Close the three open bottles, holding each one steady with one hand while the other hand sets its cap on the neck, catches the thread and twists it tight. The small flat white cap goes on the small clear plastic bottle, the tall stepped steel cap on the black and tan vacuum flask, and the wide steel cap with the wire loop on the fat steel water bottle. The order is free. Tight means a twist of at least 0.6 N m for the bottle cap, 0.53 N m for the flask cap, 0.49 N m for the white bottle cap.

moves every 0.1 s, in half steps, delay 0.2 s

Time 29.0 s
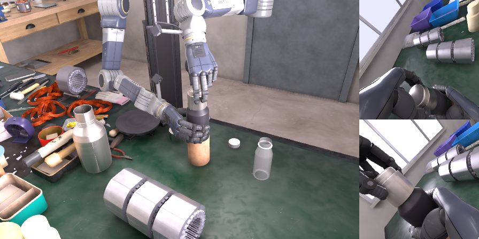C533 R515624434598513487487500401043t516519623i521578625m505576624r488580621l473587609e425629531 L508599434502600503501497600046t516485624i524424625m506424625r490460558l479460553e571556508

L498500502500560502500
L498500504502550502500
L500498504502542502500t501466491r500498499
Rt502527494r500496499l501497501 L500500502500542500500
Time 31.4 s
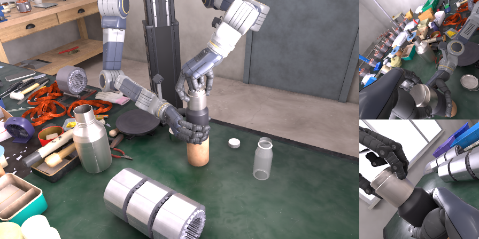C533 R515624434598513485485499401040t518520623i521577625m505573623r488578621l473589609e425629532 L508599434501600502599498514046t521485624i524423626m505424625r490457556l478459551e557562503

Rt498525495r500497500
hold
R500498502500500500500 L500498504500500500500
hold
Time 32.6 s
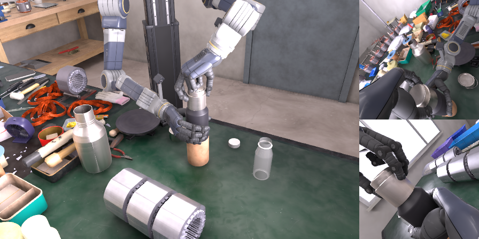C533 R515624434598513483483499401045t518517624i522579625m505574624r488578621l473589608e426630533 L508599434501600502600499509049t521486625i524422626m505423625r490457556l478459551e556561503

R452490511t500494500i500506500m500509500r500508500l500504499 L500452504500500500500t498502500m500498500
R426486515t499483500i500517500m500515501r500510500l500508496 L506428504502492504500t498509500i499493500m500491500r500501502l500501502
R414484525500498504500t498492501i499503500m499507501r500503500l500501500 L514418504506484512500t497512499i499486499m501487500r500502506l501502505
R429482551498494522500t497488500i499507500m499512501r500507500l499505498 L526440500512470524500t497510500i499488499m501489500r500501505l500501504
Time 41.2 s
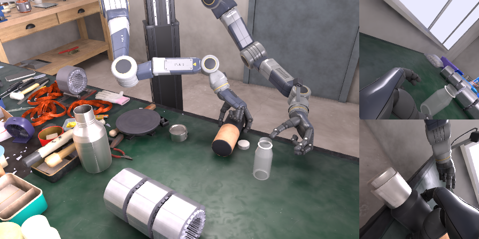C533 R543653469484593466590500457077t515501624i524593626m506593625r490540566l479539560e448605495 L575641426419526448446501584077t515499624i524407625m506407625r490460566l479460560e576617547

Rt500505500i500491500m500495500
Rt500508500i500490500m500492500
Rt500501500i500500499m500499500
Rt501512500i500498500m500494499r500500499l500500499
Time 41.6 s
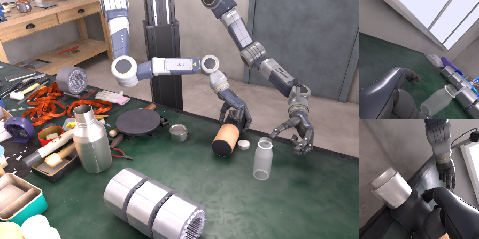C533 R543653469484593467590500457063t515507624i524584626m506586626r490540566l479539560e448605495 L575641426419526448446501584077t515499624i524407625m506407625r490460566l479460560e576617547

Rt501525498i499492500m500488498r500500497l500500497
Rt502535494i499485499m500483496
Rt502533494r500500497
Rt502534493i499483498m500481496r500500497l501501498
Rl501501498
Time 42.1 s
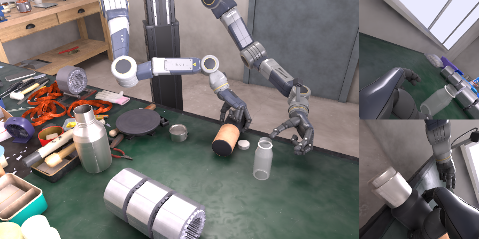C533 R543653469484593467590500457060t515510624i524584626m506585625r490540562l479540556e448605495 L575641426419526448446501584077t515499624i524407625m506407625r490460566l479460560e576617547

Rr500500497l501501498
Rr500501497l500500498
hold
Rr500501497l500500498
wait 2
R500474502r500501499l500501498
R498454500502502496500
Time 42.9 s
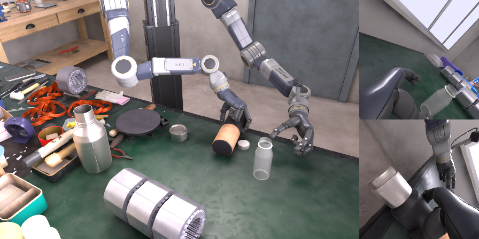C533 R543653469484593467590500457060t515510624i524584626m506585625r490541557l478541552e448605495 L575641426419526448446501584077t515499624i524407625m506407625r490460566l479460560e576617547

R498448492504508488500
R496452486508516478500
R498454482512522470500
R496456480515524468500 L498498502
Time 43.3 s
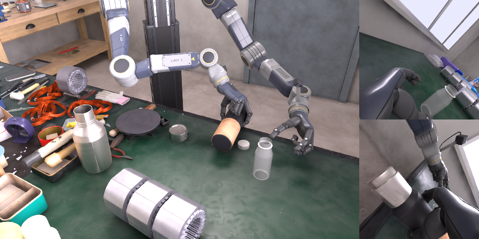C533 R543644467491595471587494452060t515510624i524584626m507585625r490542556l478542551e446604494 L575641426419526448446501584077t515499624i524407625m506407625r490460566l479460560e576617547

R496458478515524466500
R494460478515524466500e478514510
R488462478515524466500e476514512
R482466476515524466500
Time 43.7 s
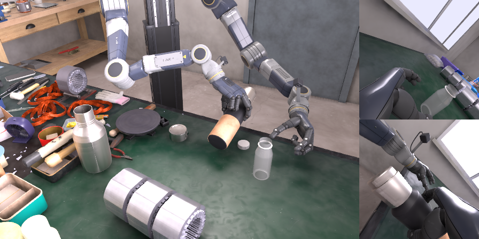C533 R543635463511598482573480435060t515510624i524584626m507585625r490542556l478542551e441608497 L575641426419526448446501584077t515499624i524407625m506407625r490460566l479460560e576617547

R480466472513524466500
R478468472515524468500
R476470474515524468500
R472472472515524466500
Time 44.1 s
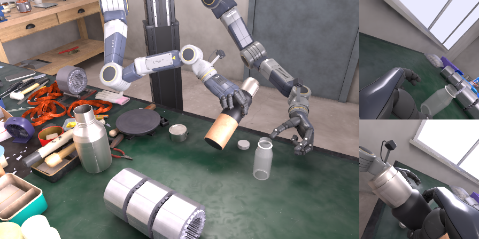C533 R541628457533594489554472421060t515510624i524584626m507585625r490542556l478542551e436613501 L575641426419526448446501584077t515499624i524407625m506407625r490460566l479460560e576616547

R468474471515524466500
R464476471513524466500t503533493r499501499
R462480473513524466500e481522532
R458484473515524468500
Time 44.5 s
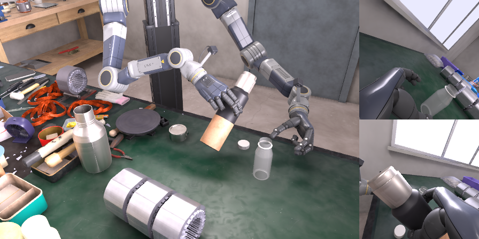C533 R535623450554584491530470410060t515510624i524584626m507585625r490542556l478542551e432619509 L575641426419526448446501584077t515499624i524407625m506407625r490460566l479460560e576616547

R456484471515524468500
R456488471515524466500
R454494473515524466500
R450500477515524466500
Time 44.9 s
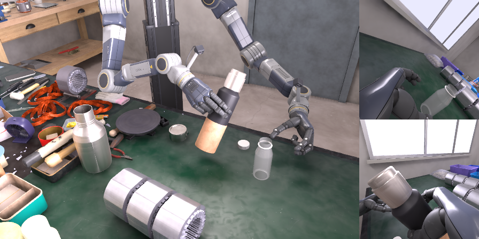C533 R527619444572569488506476403060t515510624i524583626m506585625r489543556l478542551e429624517 L575641426419526448446501584077t515499624i524407625m506407625r490460566l479460560e576616547

R448506477515524468500
R448510479513522468500
R450512481512522470500
R456512483512520474500
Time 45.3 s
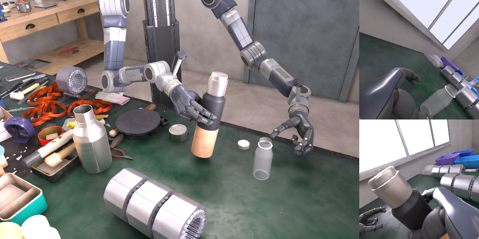C533 R517620438584551480484488402060t515510624i524584626m506585625r489543556l478542551e429629528 L575641426419526448446501584077t515499624i524407625m506407625r490460566l479460560e576616547

R464508487508516478500
R472506490506512484500
R486500496504506492500
R496498500
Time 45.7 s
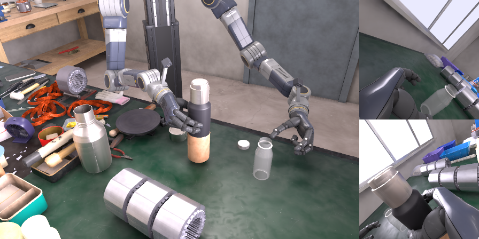C533 R509622434588538473471499404060t515510624i524584626m506585625r489543556l478542551e430631535 L575641426419526448446501584077t515499624i524407625m506407625r490460566l479460560e576616547

hold
R498496502
R498498504t504533494m499481496
R498504502
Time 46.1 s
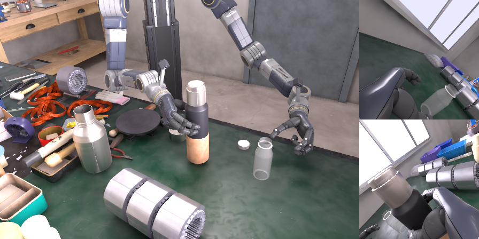C533 R509622434589537473470500405060t515510624i524584626m506585625r489543556l478542551e430631535 L575641426419526448446501584077t515499624i524407625m506407625r490460566l479460560e576616547

R498512502
R498516502
R498516502
R498508502
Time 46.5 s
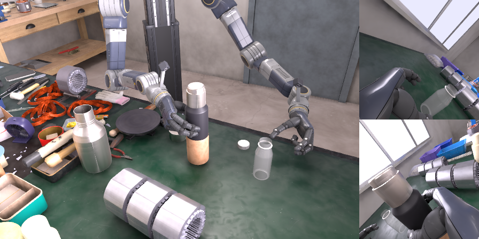C533 R508625434589537472470500405060t515510624i524584626m506585625r489543556l478542551e430631536 L575641426419526448446501584077t515499624i524407625m506407625r490460566l479460560e576616547

R500502504t503526496i499488499m500486497
Rt501509500i500496500m500495500
R498500502t500499500i500501500m500501500
Rt500498500i500502500m500502500
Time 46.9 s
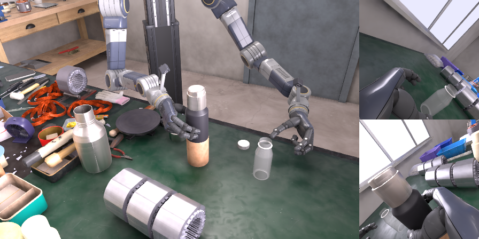C533 R509626434589537472470500405062t516508624i524584626m506586626r489543556l478542551e430631536 L575641426419526448446501584077t515499624i524407625m506407625r490460566l479460560e576616547

Rt500497500i500503500m500503500
Rt500497500i500504500m500504500
Rt500488500i500511500m500511500r500498504l500499504
Rt500483499i500518499m500518500r500499504l500499503
Rt500485499r500498507l501498506
Rm500507500l501499503
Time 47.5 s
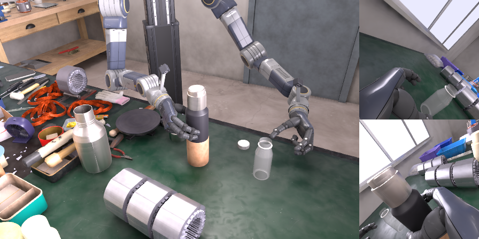C533 R509626434589537472470500405073t516503624i524590626m506592626r489542556l478541551e430631536 L575641426419526448446501584077t515499624i524407625m506407625r490460566l479460560e576616547

Rr500500504
Rr500500502l500500502
Rr500500502
hold
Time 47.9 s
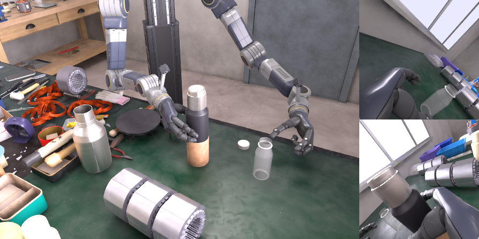C533 R509626434589537472470500405096t516488623i524605624m506605626r490541564l478539557e430631536 L575641426419526448446501584077t515499624i524407625m506407625r490460566l479460560e576616547

Rm500500499r500500502l501500502
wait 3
R478496508502500498500r501499500
R454494515
R432490521
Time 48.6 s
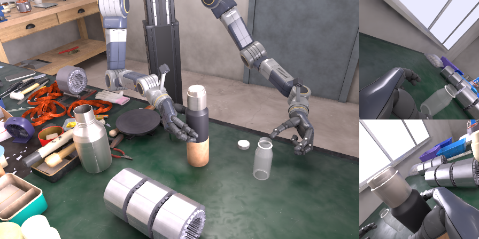C533 R508626434589537473470500404096t516488623i524605624m506605625r490541566l479539560e430631536 L575641426419526448446501584077t515499624i524407625m506407625r490460566l479460560e576616547

R420486529500500502500t499508501i500496501m500495500
R419484545498496508500t499516501i500488501m500487500r499500500
R433484561498488518500i500487501m500487501
R473486580495478534500t500512500i500489500m500487501
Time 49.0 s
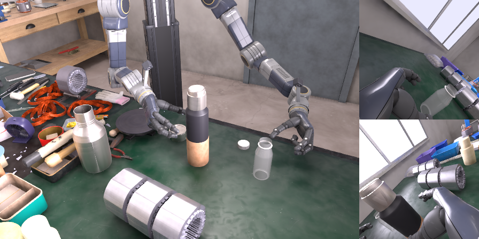C533 R491624441588539473471500404089t515496624i524600626m506600625r490540566l479539560e431633550 L575641426419526448446501584077t515499624i524407625m506407625r490460566l479460560e576616547

R511492592495472548500i500492499m500495500
R537496591495468554500i500497500m500495500
R555500583495468554500t500502500i500501500m500500499
R575506563495470552500t501500500i500499500m500498500
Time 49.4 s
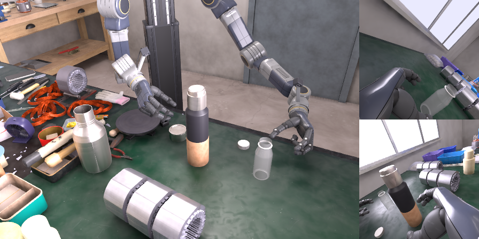C533 R489623457578561485487492401066t515507624i524588625m506589626r490540566l479539560e435633557 L575641426419526448446501584077t515499624i524407625m506407625r490460566l479460560e576616547

R591510545497472548500t500499500e456492383
R602514530497476542500e466478347
R604516518497478538500
R606516506495478536500
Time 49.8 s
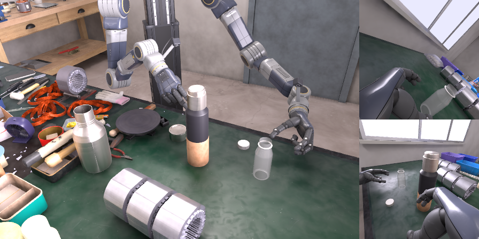C533 R508626471549587498515489402065t515507624i524587625m506587625r490540566l479539560e427631536 L575641426419526448446501584077t515499624i524407625m506407625r490460566l479460560e576616547

R604520494495480534500
R598524476497480532500
R591526457498482530500
R577528441498484526500
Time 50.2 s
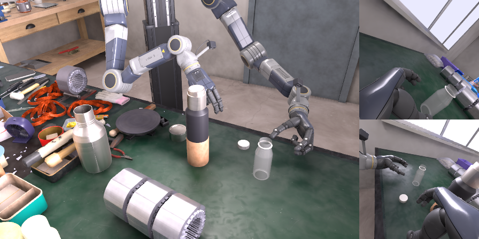C533 R530631469523597501533493406065t515507624i524586625m506587625r490540566l479539560e440618508 L575641426419526448446501584077t515499624i524407625m506407625r490460566l479460560e576617547

R565532431498486522500e567436453
R555532429498488518500
R545530439498490514500
R527536462498494508500
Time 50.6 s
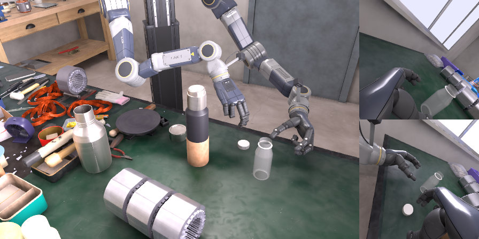C533 R545638454504600501543499410065t515507624i524586625m506587625r490540566l479539560e456604497 L575641426419526448446501584077t515499624i524407625m506407625r490460566l479460560e576617547

R508540482498496502500
R498528494
R496512500
hold
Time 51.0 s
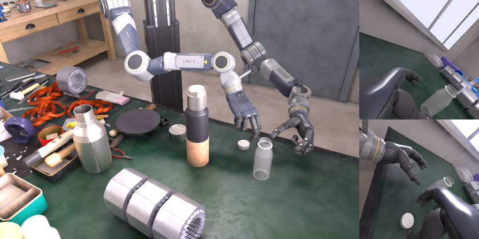C533 R549645449500600500546500411065t515507624i524586625m506587625r490540566l479539560e461601497 L575641426419526448446501584077t515499624i524407625m506407625r490460566l479460560e576617547

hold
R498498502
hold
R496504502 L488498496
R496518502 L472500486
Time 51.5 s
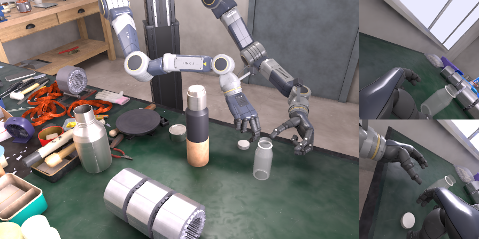C533 R549646449500600500546500411065t515507624i524586625m506587625r490540566l479539560e461601497 L575641426419526448446501584077t515499624i524407625m506407625r490460566l479460560e576617547

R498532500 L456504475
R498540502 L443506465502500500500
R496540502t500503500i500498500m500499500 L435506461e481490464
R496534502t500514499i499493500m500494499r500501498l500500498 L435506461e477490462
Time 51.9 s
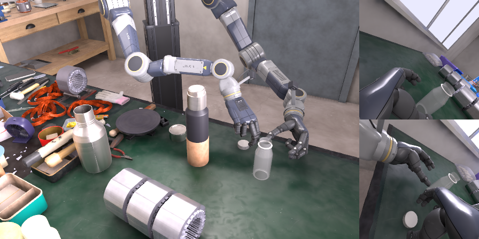C533 R549652449500600500546500411065t515507624i524586625m506587625r490540566l479539560e461603498 L566642420419526448446500584077t515499624i524407625m506407625r490460566l479460560e573616543

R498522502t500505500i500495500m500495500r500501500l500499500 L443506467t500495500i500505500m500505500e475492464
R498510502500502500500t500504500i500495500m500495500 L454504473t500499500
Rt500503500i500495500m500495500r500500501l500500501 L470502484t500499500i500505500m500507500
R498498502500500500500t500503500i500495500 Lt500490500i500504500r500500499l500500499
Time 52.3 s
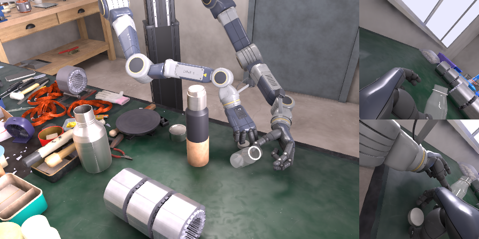C533 R549657449500600500546500411052t515515624i523581625m506582625r490540565l479539559e462604500 L555644413419526448446500584073t515497624i524409625m506410625r490460566l479460560e569615538

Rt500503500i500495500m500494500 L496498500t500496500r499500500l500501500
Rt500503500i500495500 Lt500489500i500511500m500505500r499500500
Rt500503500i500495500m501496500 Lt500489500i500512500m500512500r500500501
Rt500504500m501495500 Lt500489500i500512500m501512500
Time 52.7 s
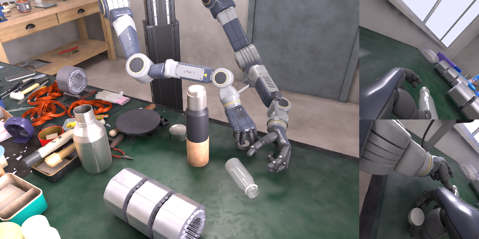C533 R549657449500600500546500411042t515518624i523575625m506575625r490540566l478539560e462604500 L553644411419526448446500584060t515491624i524416625m506416625r490460566l478461559e567614535

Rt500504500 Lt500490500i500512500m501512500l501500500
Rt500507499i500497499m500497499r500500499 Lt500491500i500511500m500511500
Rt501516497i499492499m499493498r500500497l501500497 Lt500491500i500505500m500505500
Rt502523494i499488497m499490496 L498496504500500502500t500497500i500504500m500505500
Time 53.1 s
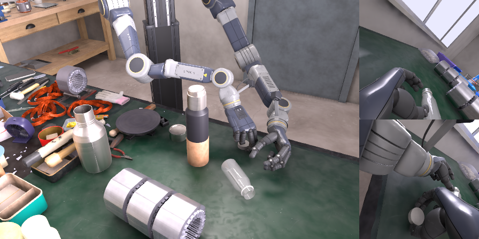C533 R549657449500600500546500411035t515521624i523571625m507572625r490540566l478539560e462604500 L553644411419526448446500584031t515478625i524432625m507431626r490460566l479461560e567614535

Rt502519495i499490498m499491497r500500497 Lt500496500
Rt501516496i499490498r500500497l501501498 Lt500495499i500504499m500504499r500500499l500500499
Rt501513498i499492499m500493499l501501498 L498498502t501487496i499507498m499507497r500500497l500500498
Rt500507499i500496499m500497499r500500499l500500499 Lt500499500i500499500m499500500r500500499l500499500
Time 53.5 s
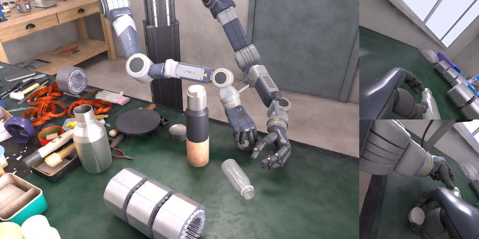C533 R549657449500600500546500411032t515524624i524570625m506571624r490540562l479539556e462604500 L553644412419526448446499584021t515472624i524436625m507436625r490460566l479461560e567614535

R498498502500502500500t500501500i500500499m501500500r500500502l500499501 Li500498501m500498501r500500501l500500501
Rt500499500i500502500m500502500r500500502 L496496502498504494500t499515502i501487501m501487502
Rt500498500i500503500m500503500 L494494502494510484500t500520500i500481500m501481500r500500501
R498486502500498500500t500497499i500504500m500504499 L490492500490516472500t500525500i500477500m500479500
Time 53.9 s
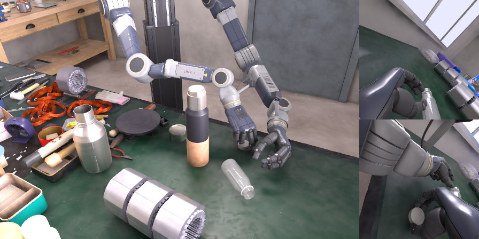C533 R549657449500600501545500411034t515522624i524571625m506572625r490540562l479539556e462604500 L553644412418526448446500584018t515469624i523436625m506436625r490460566l479461559e567614535

R498466502t500492500i500508500m500508500r500500501l500500501 L484492500487520462500t500520500i500481500m500481500
R490448508t500486500i500514500m500513500r500500502l500500502 L482490500483526456500
R476436520m500511501e474498486 L480488502483528454500
R459440537500498500500r500500502l500500502e458510491 L480488502483528452500
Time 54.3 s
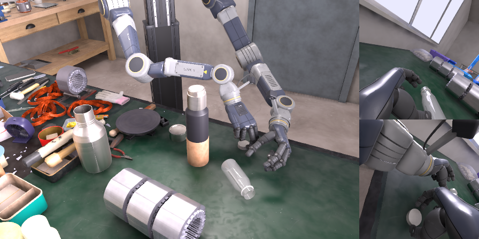C533 R549653449500600501546500411046t515517624i524577625m506578625r490540563l479539557e462604499 L551643411420541456460518590068t515495625i524411626m506412626r490460566l479461560e567612532

R443454555e446526503 L480490502481530450500
R431464565500496502500e440534513 L480488500481530450500
R425466563500496502500e440534517 L478488502483528450500
R421468555500496500500t500496500i500504500m500504500e440532519 L478490502483528450500
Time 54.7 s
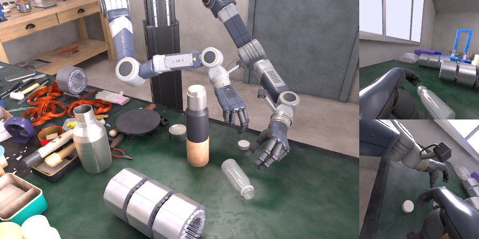C533 R539641458501600500547500412065t515507624i524587625m506587625r490540566l478539559e453607498 L547642411431563465492540591074t515498624i524409625m507409626r490460566l479461560e569607528

R415468543502494500500 L478492502481528450500
R410468529502492502500 L478490502481530452500
R406468512500492502500 L478492504483530452500
R404470502500492502500 L478490504483528450500e508476488
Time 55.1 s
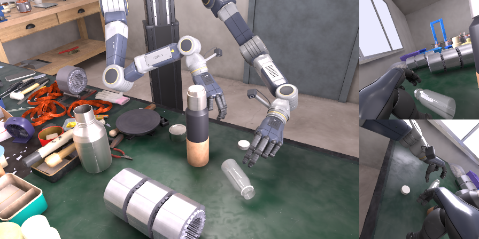C533 R519633469501600500551499414072t515503624i524591625m506591625r490540566l478539559e435616504 L543642411455583468533549581074t515498624i524409625m507409626r490460566l479461560e570602523

R402470494502492502500 L476492506483528450500e508478490
R402470488502492502500 L478492504481528452500e504482490
R404472486502492502500 L478496504481530452500
R410474489500494500500e450502521 L478494506483530450500
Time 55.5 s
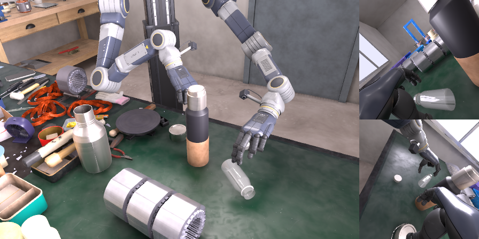C533 R498626468500600499556499417073t515503624i524591625m506591625r490540566l478539559e422619511 L539641412481591463566540563074t515498624i524409625m507409626r490460566l479461560e572598522

R418476491500494500500e456498519 L478494506483528450500
R432478493500494502500 L480496506483526454500
R446482493500496502500 L482496504485524460500
R464488495 L486498504487522466500
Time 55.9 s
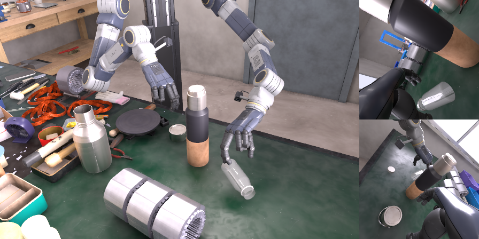C533 R482622466500600500559499420073t515503624i524591625m506591625r490540566l478539559e414620515 L536640412503589454587520545074t515498624i524409625m507409626r490460566l479461560e573595520

L488498506490518472500
R498498500 L492498506494510482500
L496498504496504492500
hold
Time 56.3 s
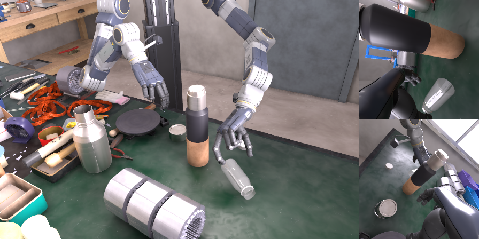C533 R476620465500600500561500420073t515503624i524591625m506591625r490540566l478539559e411619517 L533639412517581444596500529074t515498624i524409625m507409626r490460566l479461560e573593519

L500498502
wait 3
R500500504 L502498504
hold
R500500502500498500500
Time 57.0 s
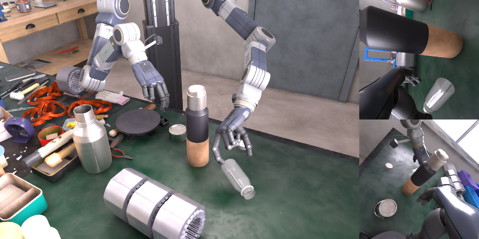C533 R476620465500600500560500420073t515503624i524591625m506591625r490540566l478539559e411619517 L534639412518581443596499529074t515498624i524409625m507409626r490460566l479461560e573593519

L500500504
hold
L500500502
L500510502
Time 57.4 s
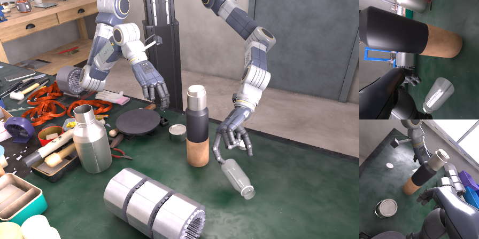C533 R476620465500600500561500421073t515503624i524591625m506591625r490540566l478539559e410619517 L534640412518581444596499529074t515498624i524409625m507409626r490460566l479461560e573593519

L498522502
L498534502
L498540502
L498540502500498502500e484510498
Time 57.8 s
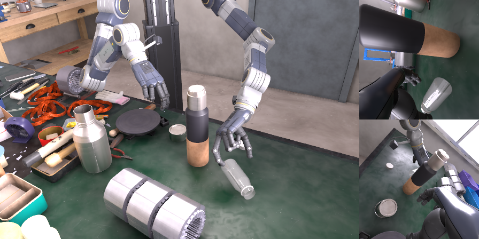C533 R476620465500600500561500421073t515503624i524591625m506591625r490540566l478539559e410619517 L534643412518581444596500529074t515498624i524409625m507409626r490460566l479461560e572595520

L498540502
L498534502
L500526504
L500514504
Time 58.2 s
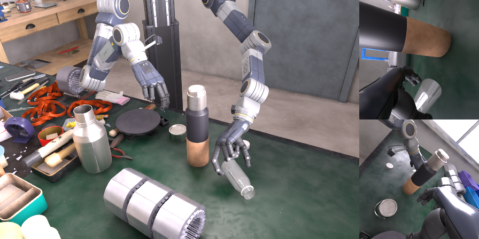C533 R476620465500600500561500421073t515503624i524591625m506591625r490540566l478539559e410619517 L533652412517581444595500530074t515498624i524409625m507409626r490460566l479461560e568598520

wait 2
Lt500496500i500504500m500504500
Lt500495500i500502500m500502499
Lt501485500i499507500m500507499r500500498l500499498
Lt500497500i500502500m500502500r500500499l501500500
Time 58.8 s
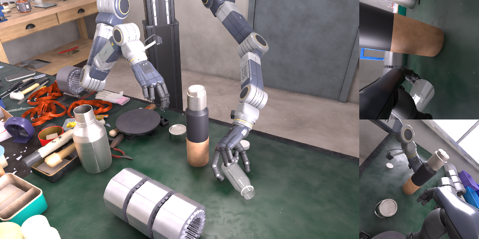C533 R476620465500600500561500421073t515503624i524591625m506591625r490540566l478539559e410619517 L533655412517581444595500530071t515496624i524411625m507411626r490460566l479461560e567599520

Lt500488500i500508500m500507500r500500498l500500498
Lt499501500i500503500m500503501r500500501l500500501
Lt500494500i500503500m500503500
Lt501485497i499508499m500508498r500499498l500500499
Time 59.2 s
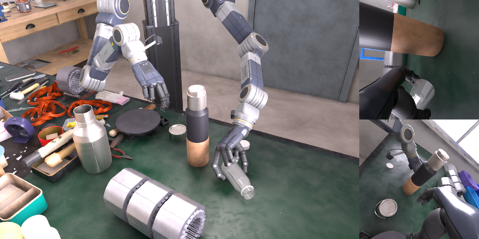C533 R476620465500600500561500421073t515503624i524591625m506591625r490540566l478539559e410619517 L533655412517581444595500530054t515486625i524417625m507416625r490460565l479461558e567599520

Lt500497500i500505500m500505500r500500501l501500500
Lt500497500i500505500m500505500r500500501
Lt500493499r500500501
Lt501478495i499508499m500508498r500500497l500500498
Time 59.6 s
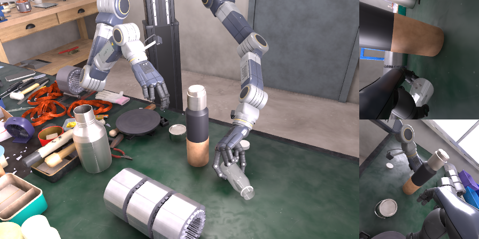C533 R476620465500600500561500421073t515503624i524591625m506591625r490540566l478539559e410619517 L533655412517581444595500530045t515481624i523422625m506421625r490460565l479461559e567599520

Lt503466489i499513497m499513496
Lt503469490i499514497m499514496r500500497
Lt503468490i499516497m499517496r500500497l501499498
Lt502469490r500500497l501499498
